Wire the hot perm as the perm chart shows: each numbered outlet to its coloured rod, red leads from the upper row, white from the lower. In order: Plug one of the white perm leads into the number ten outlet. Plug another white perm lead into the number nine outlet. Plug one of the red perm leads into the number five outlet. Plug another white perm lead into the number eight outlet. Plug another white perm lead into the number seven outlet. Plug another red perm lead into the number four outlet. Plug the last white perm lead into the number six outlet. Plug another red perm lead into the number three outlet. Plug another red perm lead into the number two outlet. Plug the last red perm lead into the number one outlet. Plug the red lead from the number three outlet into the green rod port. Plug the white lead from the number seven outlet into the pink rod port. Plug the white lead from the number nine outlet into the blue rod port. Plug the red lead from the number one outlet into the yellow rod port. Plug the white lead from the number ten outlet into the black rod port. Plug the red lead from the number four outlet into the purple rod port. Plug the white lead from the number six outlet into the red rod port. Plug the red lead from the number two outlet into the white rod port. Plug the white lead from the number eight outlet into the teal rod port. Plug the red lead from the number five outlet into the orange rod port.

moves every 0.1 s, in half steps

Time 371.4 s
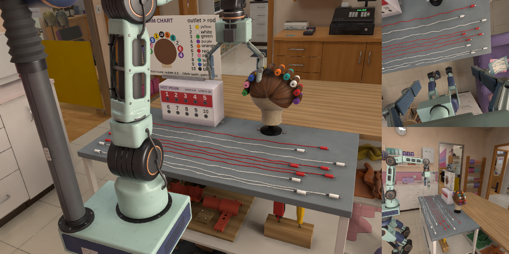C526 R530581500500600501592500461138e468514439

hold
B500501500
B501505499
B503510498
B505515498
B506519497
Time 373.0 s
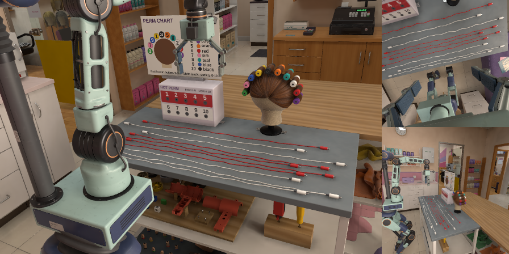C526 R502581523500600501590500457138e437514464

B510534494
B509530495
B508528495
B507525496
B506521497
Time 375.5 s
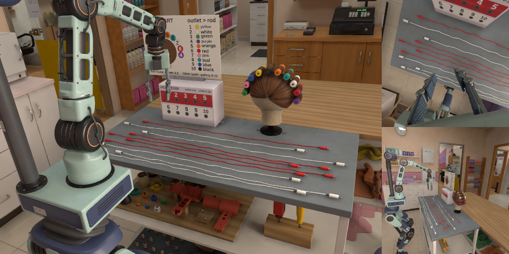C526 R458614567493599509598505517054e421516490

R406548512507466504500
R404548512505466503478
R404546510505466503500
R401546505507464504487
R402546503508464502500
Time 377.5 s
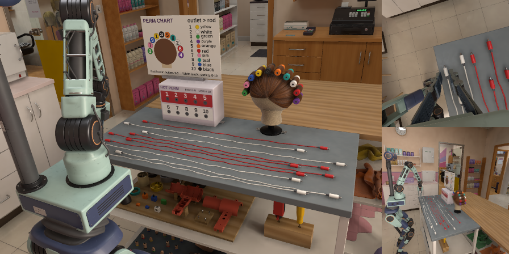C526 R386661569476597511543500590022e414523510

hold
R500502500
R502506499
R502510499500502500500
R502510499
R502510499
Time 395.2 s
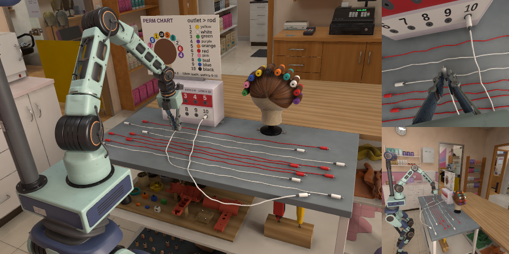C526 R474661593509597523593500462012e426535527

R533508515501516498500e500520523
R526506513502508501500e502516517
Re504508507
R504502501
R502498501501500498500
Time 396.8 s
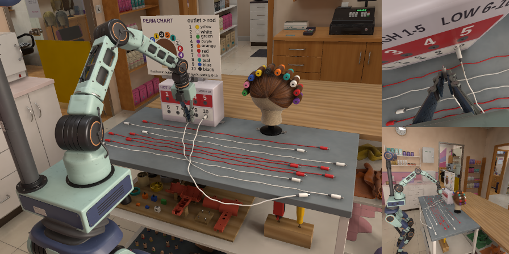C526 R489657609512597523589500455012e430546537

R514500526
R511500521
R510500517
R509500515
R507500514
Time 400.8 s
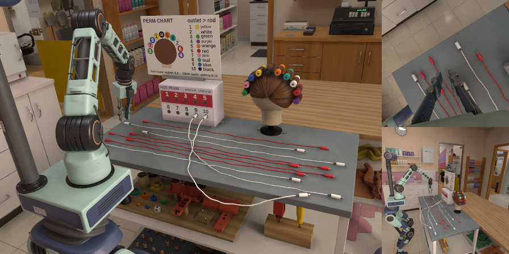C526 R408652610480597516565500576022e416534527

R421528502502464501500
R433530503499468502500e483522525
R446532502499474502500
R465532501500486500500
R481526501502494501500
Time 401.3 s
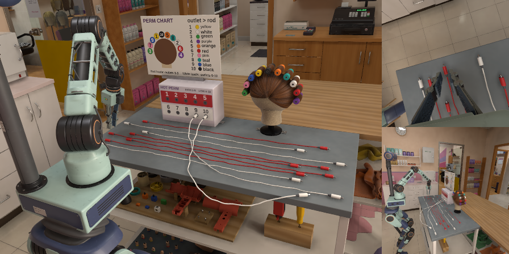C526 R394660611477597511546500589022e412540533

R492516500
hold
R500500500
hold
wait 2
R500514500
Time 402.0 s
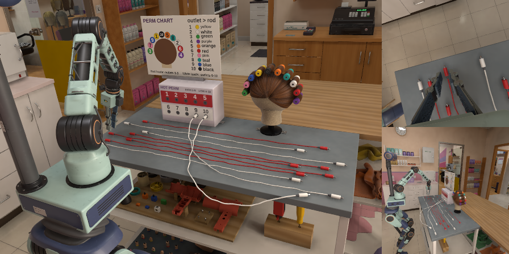C526 R393662611477597512545500589022e412541534

R499526502
R499530502
R499524502
R498520499
R500516500
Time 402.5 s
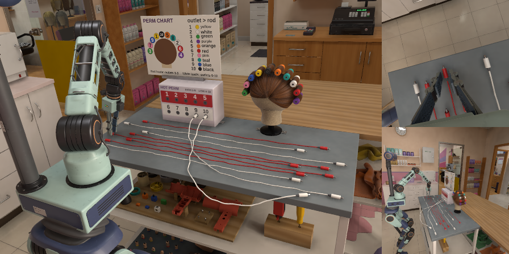C526 R393668611477597512545500589022e412544537

R500512500
R500510500
hold
hold
R498508499498500499490
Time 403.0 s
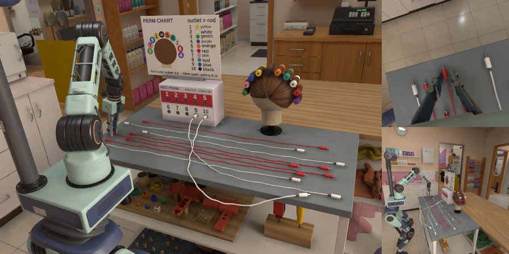C526 R393670611477597512545500589021e412545538

R498508499498500499490
R498508499500500500490
R497506495499498502486
hold
hold
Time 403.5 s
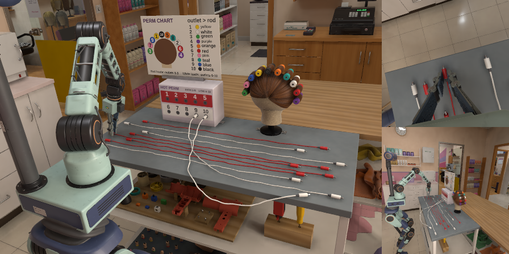C526 R393670612477596512545499589012e413545538

R499506498498500499500
hold
hold
R503478495498506501500
R512450495498514501500
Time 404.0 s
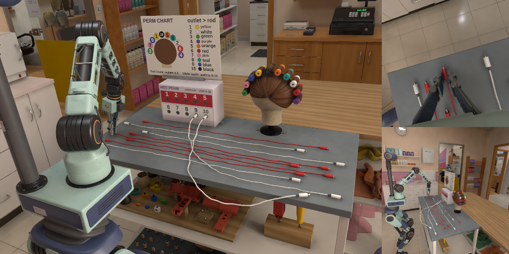C526 R393667611477597512548501588012e412544537

R531432494500524500500
R546434491501532498500
R559444489500534500500
R570454485498536499500
R576466485498536499500
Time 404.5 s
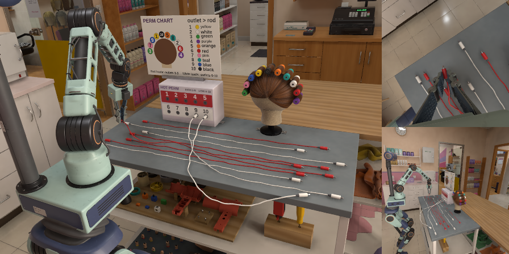C526 R409651608482596519573500569012e414533526

R578472485498538499500
R583478483498538499500
R583484483501536498500e505486481
R585488483501536498500e504488485
R585490483498536499500e507492487
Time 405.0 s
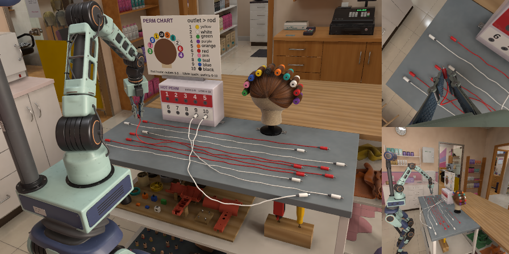C526 R431646603490597524592500539012e416528519

R587492484498538499500
R585494483500538500500
R586496481501536498500
R586498481501536498500
R585500483501536498500
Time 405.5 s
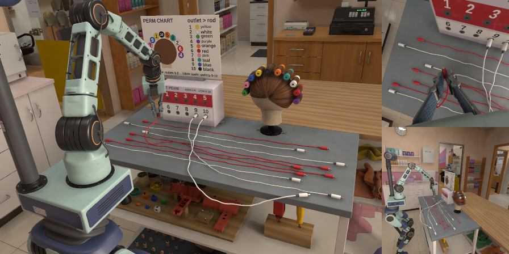C526 R455645598498596526600500505012e420527517

R585502483498536499500
R585504483498538499500
R586504481501538498500
R586504481501536498500
R581502482500534500500
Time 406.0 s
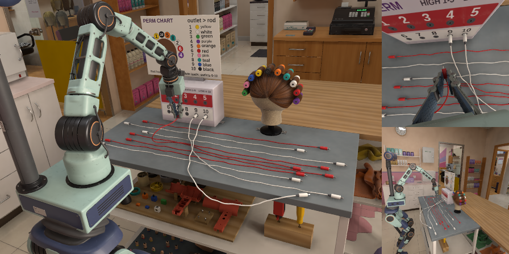C526 R478645593507597525596500470012e425530520

R572502486500532500500
R559502489501526498500e506512516
R544498491501516498500e503510511
R529496493
R516496496
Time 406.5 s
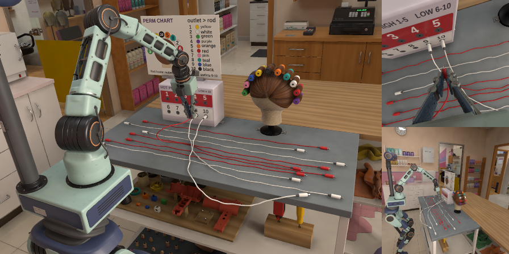C526 R490645591511597523590500456011e428533523

hold
R500500500
hold
R501500498500502500500
R500500500
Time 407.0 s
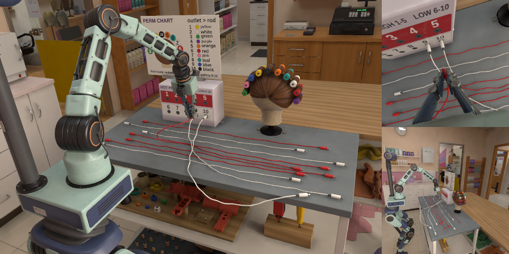C526 R491645590512597523589500455011e428533523

hold
hold
hold
R513490514
R527480530
R536478543
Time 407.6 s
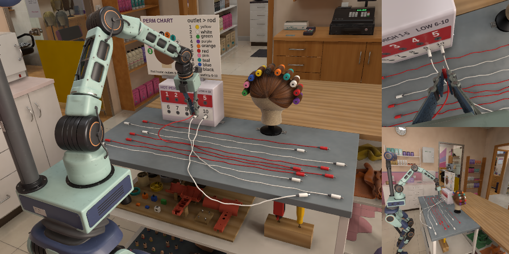C526 R495642595512597523589500455011e429535525

R535482547
R531488547
R526494542
R518498534
R514498526
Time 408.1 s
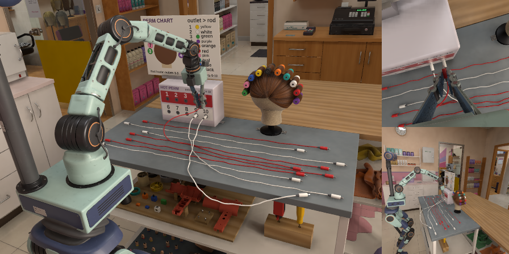C526 R502640605512597523589500455011e435543532

R511500521
R510500517
R508500517
R507500514
R507500514502500501500
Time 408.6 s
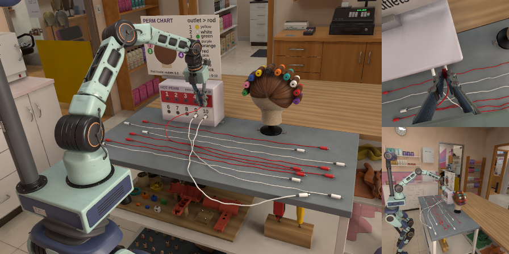C526 R504640610512597523589500455012e437547534

R508500517504500499500
R511500520
R511498521
R511498521
hold
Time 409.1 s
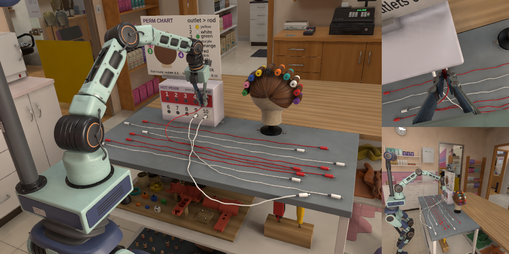C526 R505640611510597522589501455012e439549536

R509498519507500496500
hold
hold
R502500494
R498506468
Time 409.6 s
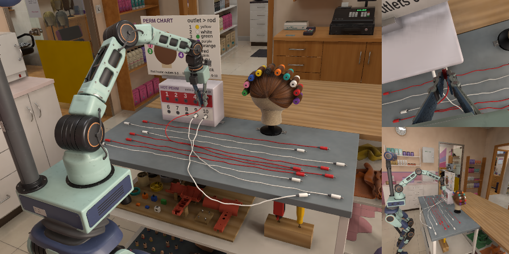C526 R505640611511596524589501455011e438547534

R513526443
R539548432
R556560459498500501500
R563560481496500501500e544546520
R559558495
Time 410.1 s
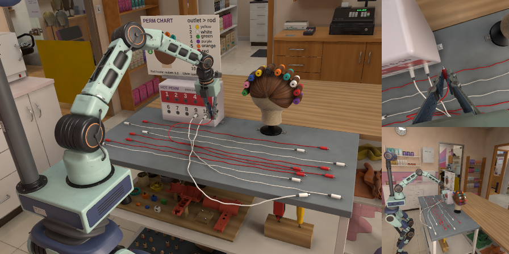C526 R517653599512597523589500455012e445549533

R554556500500500500500
R545550502
R536544503
R524538504
R516534502
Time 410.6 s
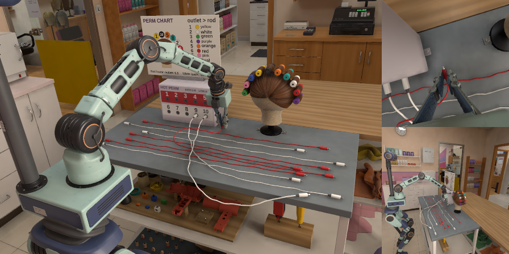C526 R527666600512597523589500455012e455561536

R510528503500500500500
R504520501500500500510
R502512501500500500506
hold
R500504500
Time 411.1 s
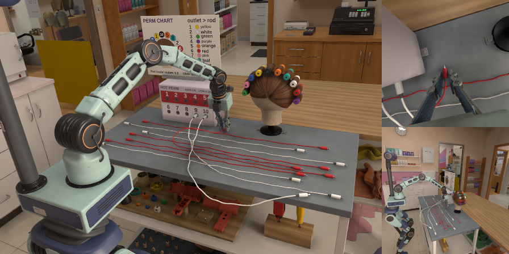C526 R528669600511597523590500455017e457564537

hold
hold
hold
hold
hold
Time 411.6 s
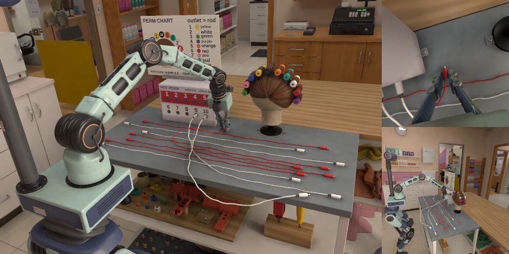C526 R528669600512597523590500455017e457564537

hold
hold
R501504502
R505506505
R504508507
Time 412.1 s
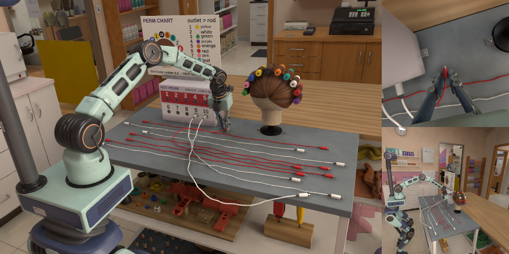C526 R528669601512597523589500455017e457565537

R501512504
R499512502500500500491
R499512502500500500491
R499512502500500500491
R497510503500500500494
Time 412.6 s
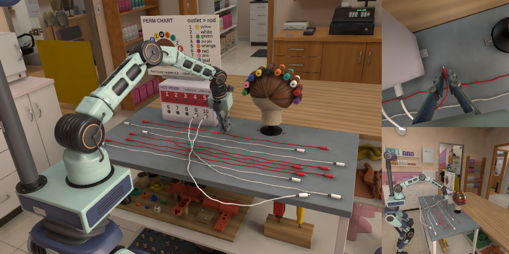C526 R528669601512597523589499455012e457565537

R497510503499500502494
R498510501499500502494
hold
hold
hold
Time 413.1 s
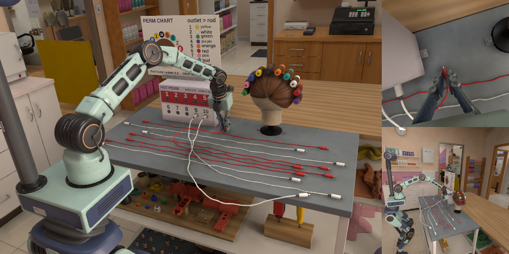C526 R528669601512597523589499455012e457565537

R491484494502500501500
R482456483
R472424472502500499500
R459414466503498497500
R438422467505498497500e439414463
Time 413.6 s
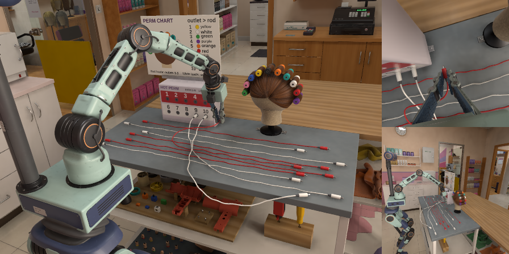C526 R521654595514595527589499455012e450550531

R421438471504500499500e431420463
R408460480502500499500
R407482486502500499500
R411500491502500499500
R427508495502500499500
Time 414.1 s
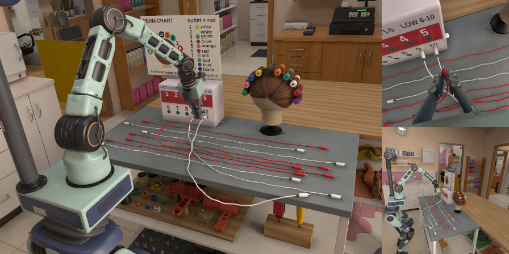C526 R497647590516594531589499455012e433533521

R451506499
R468502502
R485498500
hold
R500500500
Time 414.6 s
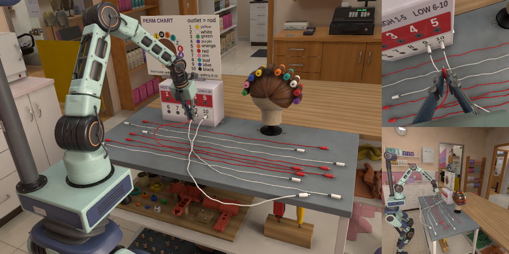C526 R491648590516594531589500455012e429530520

hold
hold
hold
hold
hold
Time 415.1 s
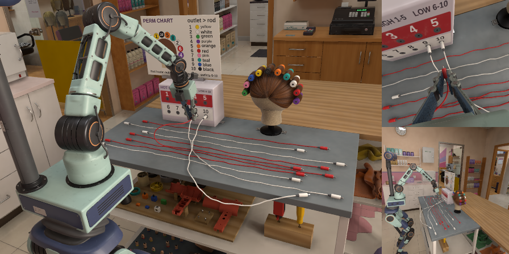C526 R491648590516594531589500455012e429531520

R513488514
R525474529
R533470540
R535472547
R533482546
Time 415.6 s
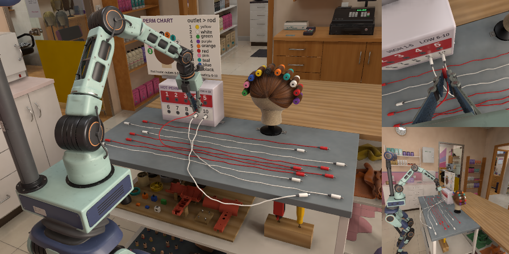C526 R497642598516594531589500455012e431534524

R528492543
R520496534
R514498526
R511500521
R509500519
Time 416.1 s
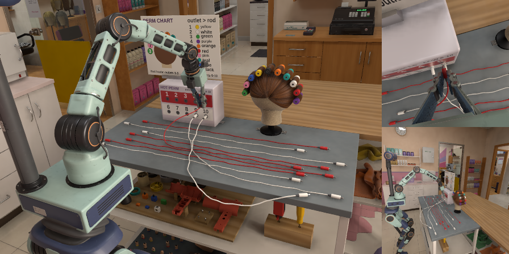C526 R503640608516594531589500455012e435540530

R508500517502500501500
R507500514
R507500514502500499500
R508500517
R511500520505500497500
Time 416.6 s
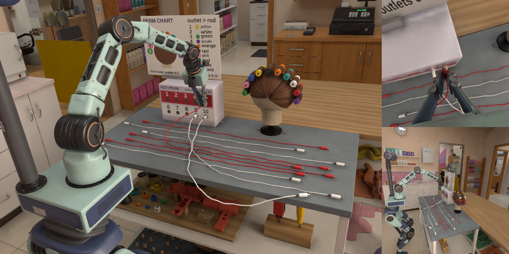C526 R504640610516594531589500455012e436543531

R511500521
R511500520
hold
hold
hold
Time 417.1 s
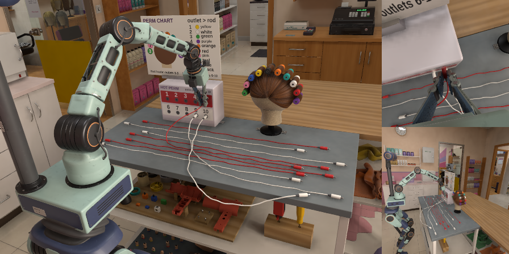C526 R505640611516594532589500455012e437544532

R504500507502500499500
R501500502500500500510
hold
hold
hold
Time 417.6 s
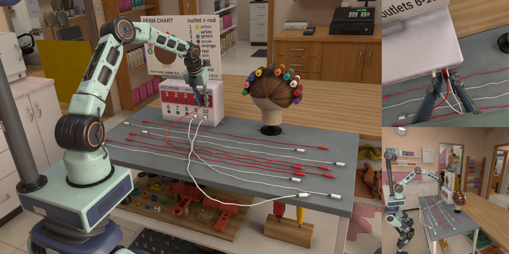C526 R505640612515594531589500455022e437544532

hold
hold
R494474492500498500500
R486448482498492499500
R475440477498480499500
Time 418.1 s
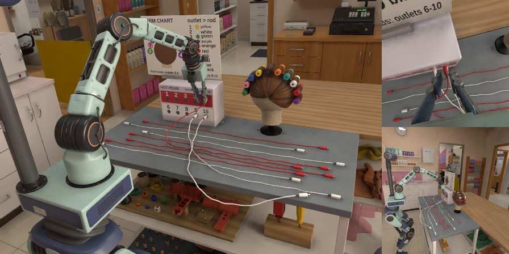C526 R503633609514594532591500459022e435540529

R464450478498468499500e488466466
R451470483498464499500
R439488488496462499500
R434502491496462499500
R435512495498462501500
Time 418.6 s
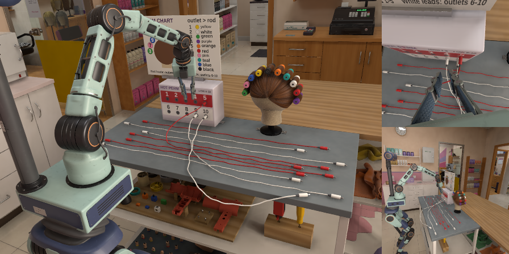C526 R488628605504594533600498493022e432532521

R436518498498462501500
R436522500496464499500
R436522500496464499500
R436524500498462501500
R439526503498462501500
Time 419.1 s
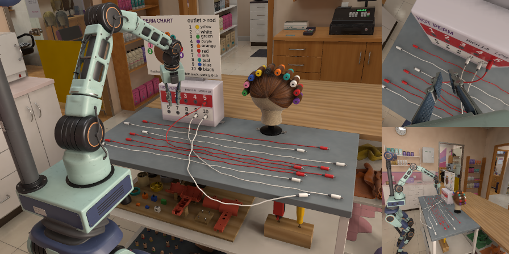C526 R470635605493595530596498528022e431530519

R439528503498464499500
R437530504498462499500
R439532503498462501500
R443534504498464501500
R443532504498464499500
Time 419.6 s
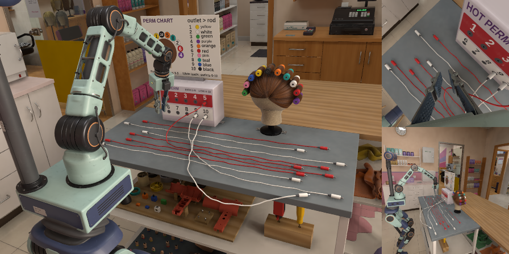C526 R454643606484596524580498560022e431532522

R441534503498462499500
R443536504498462499500e493518525
R447540505498464499500
R449542505498466499500
R458540503498468499500
